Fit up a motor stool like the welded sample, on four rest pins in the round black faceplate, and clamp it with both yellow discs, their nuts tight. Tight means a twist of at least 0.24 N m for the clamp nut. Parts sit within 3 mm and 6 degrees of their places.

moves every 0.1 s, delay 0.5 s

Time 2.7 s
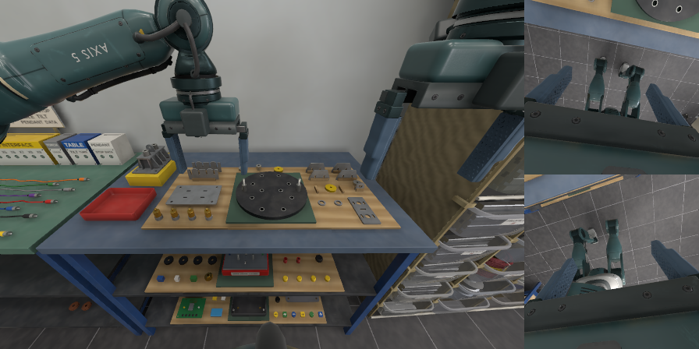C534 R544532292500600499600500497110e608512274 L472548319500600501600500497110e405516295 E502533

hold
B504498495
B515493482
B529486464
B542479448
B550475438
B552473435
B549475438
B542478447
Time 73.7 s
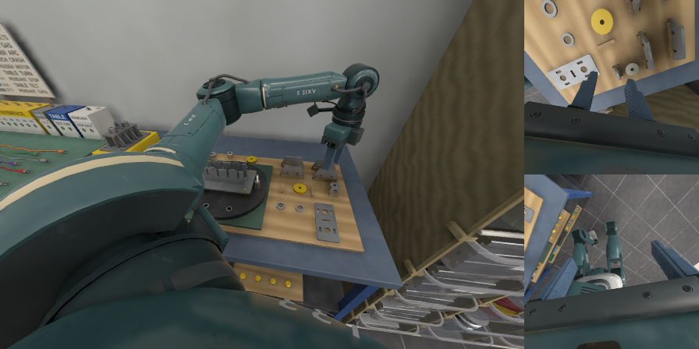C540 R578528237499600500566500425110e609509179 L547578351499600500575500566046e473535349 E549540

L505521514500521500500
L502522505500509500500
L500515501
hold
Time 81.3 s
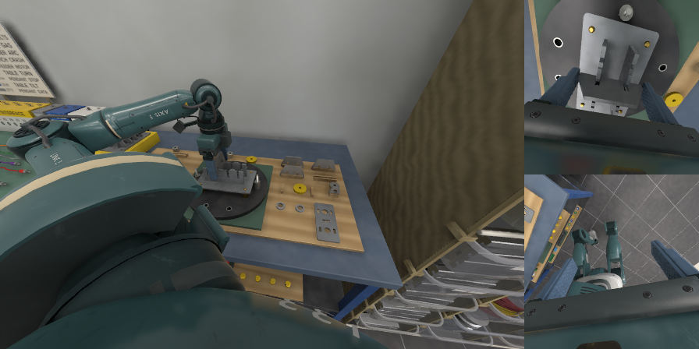C540 R578528237499600500566500425110e609509179 L463587356500600501514499599089e400545317 E549540

L499501500
L499502499
L500502499
L501502500
hold
L501501500
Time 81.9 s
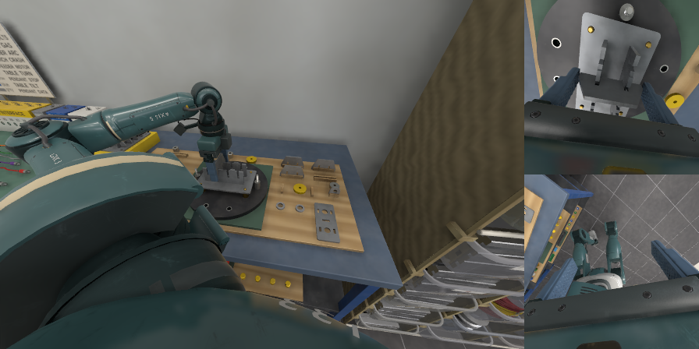C540 R578528237499600500566500425110e609509179 L463588356500600501514499599089e400545317 E549540

hold
L501500499
hold
hold
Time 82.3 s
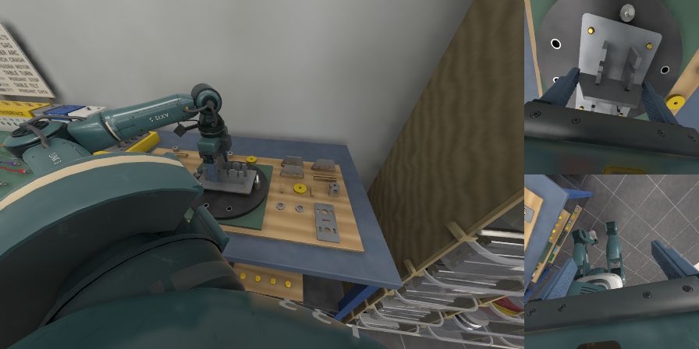C540 R578528237499600500566500425110e609509179 L463589356500600501514499599089e399545317 E549540

hold
L500504500
L499510500
L499512500
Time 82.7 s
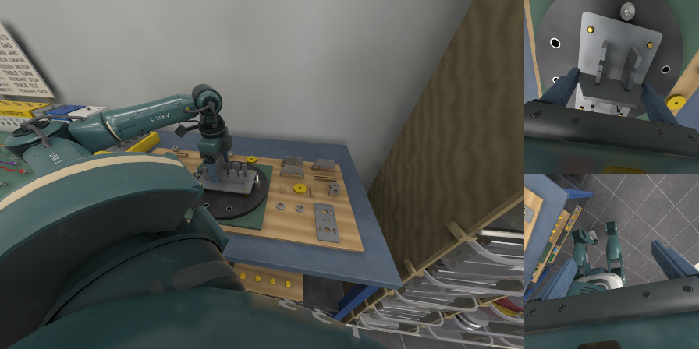C540 R578528237499600500566500425110e609509179 L463589356500600501514499599089e400545317 E549540

L499510500
L500507500
L500505500
L500503500
hold
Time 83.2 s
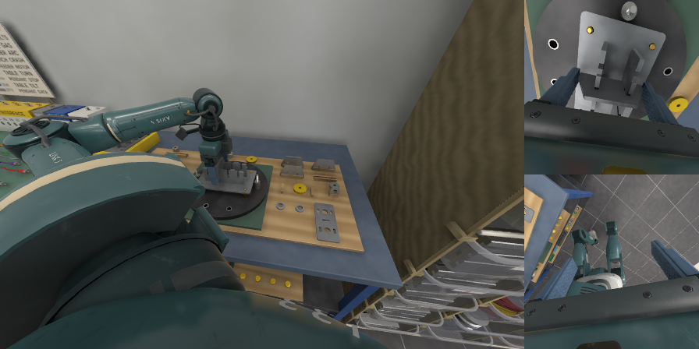C540 R578528237499600500566500425110e609509179 L463591356500600501514499599089e399545317 E549540

hold
L500501500500500500514
L500501500500500500510
hold
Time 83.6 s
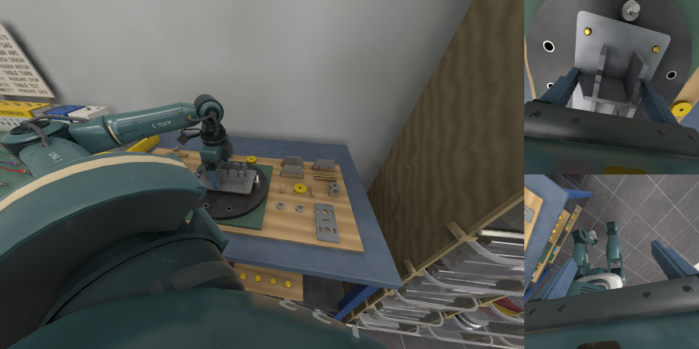C540 R578528237499600500566500425110e609509179 L463595356500600501514499599089e399545316 E549540

hold
hold
hold
L500487500
L501472500e504505504
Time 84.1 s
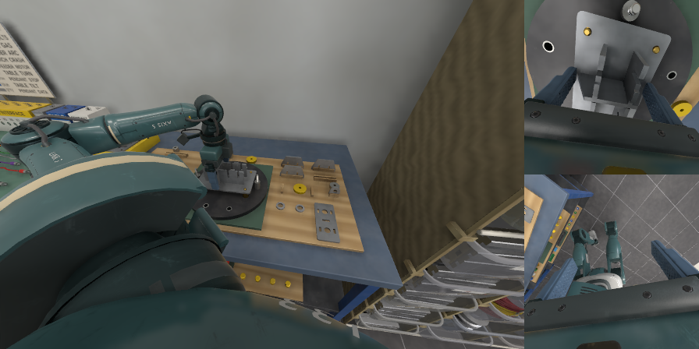C540 R578528237499600500566500425110e609509179 L463595356500600501514499599099e399545316 E549540

L502456501
L507450503499497500504
L525462507499488501500
L544481512500479501500
L556496516500473501500
L559504517500471500500
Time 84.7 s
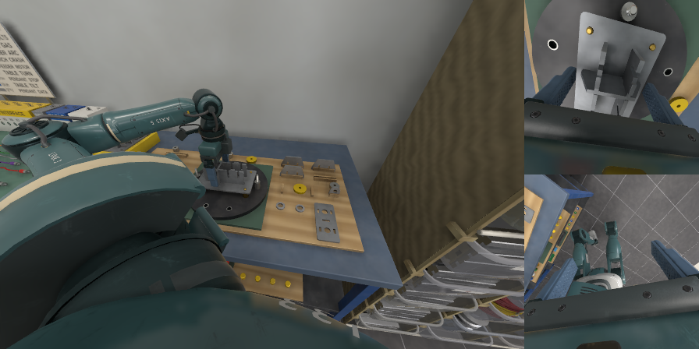C540 R578528237499600500566500425110e609509179 L463590356500600501514499599099e399545317 E549540

L560507516500471500500
L560508516500471500504
L560508517500471500500
L560508517501471500500e555495520
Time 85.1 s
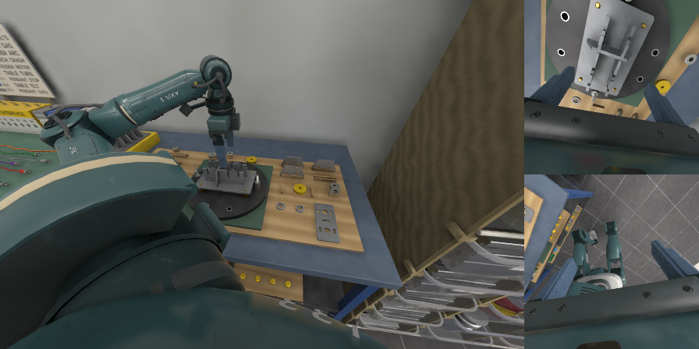C540 R578528237499600500566500425110e609509179 L473575359500600500499500600103e408543328 E549540

L560508517501471500500e558494516
L560507517501471500500e559493511
L559507517501471500500
L559507517501471499500
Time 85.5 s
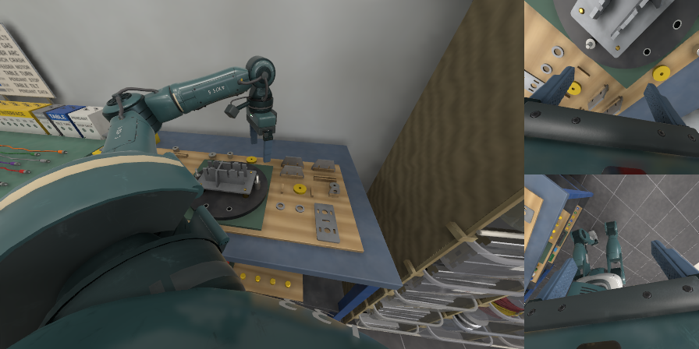C540 R578528237500600500566500425110e609509179 L497576366499600499458500591104e429539342 E549540

L559508517501472500500
L557509517501473500500
L547516514501477500500
L533523510501483499500
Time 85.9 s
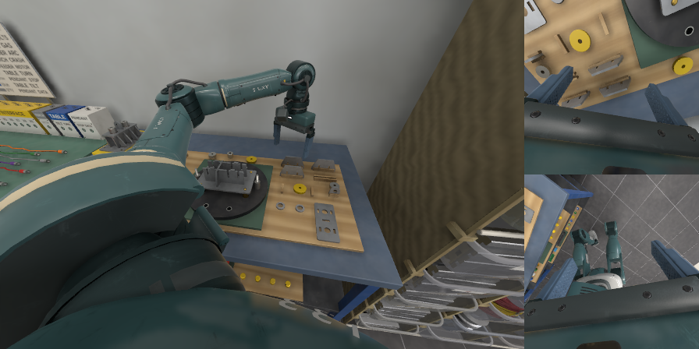C540 R578528237499600500566500425110e609509179 L519579372499600499428500569107e453537349 E549540

L517526506502491499500
L506524504
L500515502
L499506501500500500500
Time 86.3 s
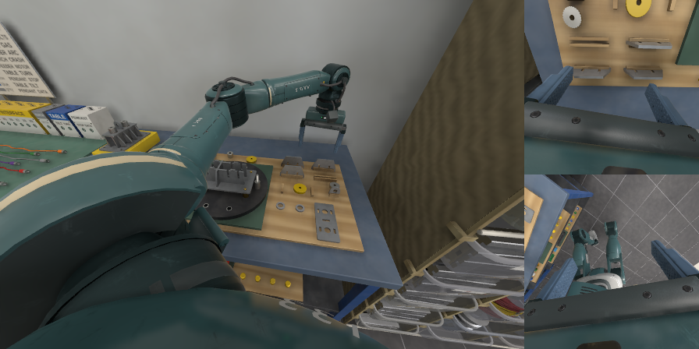C540 R578528237500600500566500425110e609509179 L547582380499600499405500530107e480536348 E549540

hold
L500500500
L500502500500500500492
L500510500
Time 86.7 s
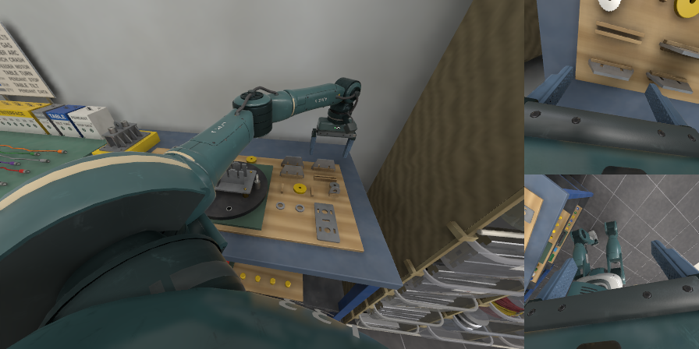C540 R578528237499600500566500425110e609509179 L556591383500600500401500515107e491540345 E549540

L500519501501501500500
L500526501
L500528500
L500524500
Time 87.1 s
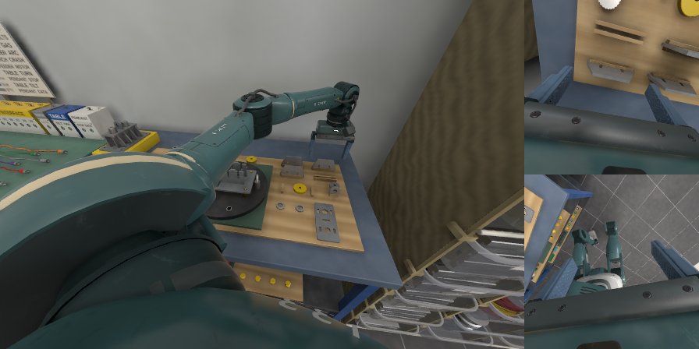C540 R578528237499600500566500425110e609509179 L556593383500600499401500515107e491541345 E549540

L500517500
L500509500
hold
hold
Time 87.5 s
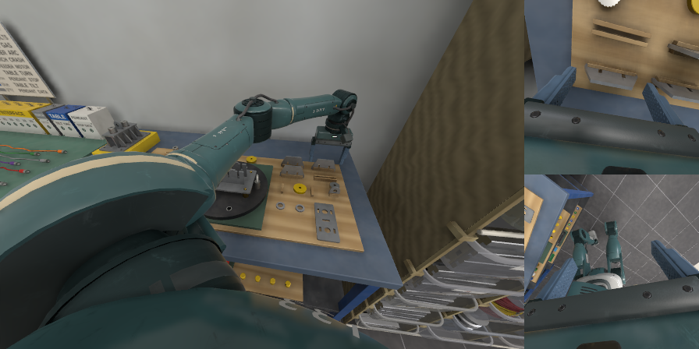C540 R578528237499600500566500425110e609509179 L556600383500600500401500515099e491544345 E549540

L500500500500500500480
hold
hold
hold
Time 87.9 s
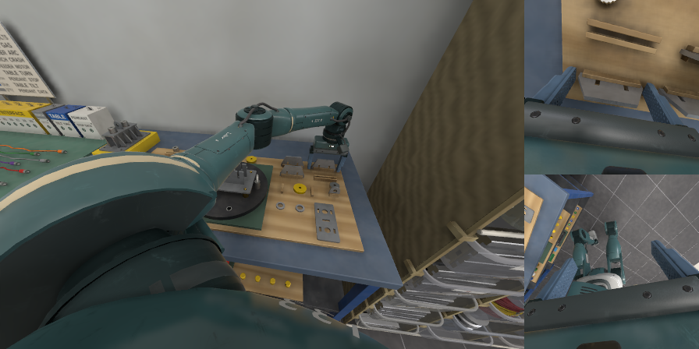C540 R578528237499600500566500425110e609509179 L556607383500600500401500515099e491548345 E549540

hold
hold
L500490500
L500481500
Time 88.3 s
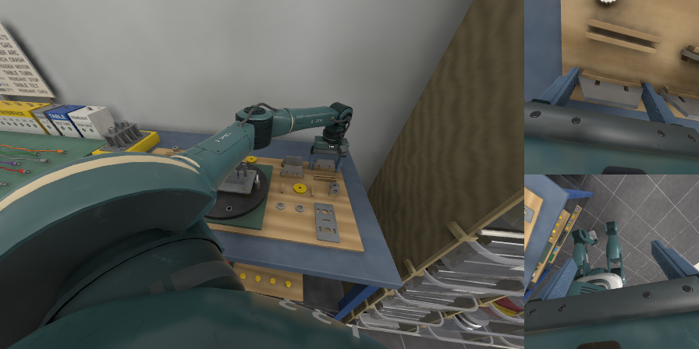C540 R578528237499600500566500425110e609509179 L556607383500600500401500515090e491548345 E549540

L501477500
L500482500
L500489500
L500496500
hold
